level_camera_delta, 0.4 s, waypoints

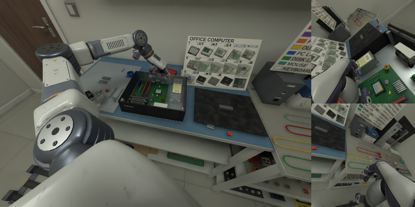R 454 322 -7, 0 100 0, 71 0 70, 37, tips 15 20 124, 24 73 125, 6 73 125, -10 40 66, -22 39 60. L 19 393 544, 0 100 0, -98 0 19, 21, tips 17 -22 107, 17 -72 108, 6 -43 73, -10 -40 64, -22 -40 56. Base. Head 45 48. Camera 508, 0 74 67, 100 0 0

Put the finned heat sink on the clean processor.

R500500500500500500501t500500500i500500500m500500500r500500500l500500500 L500486500500500500499t500500500i500501500m500500501r500500502l501500501 B500500500 E499500
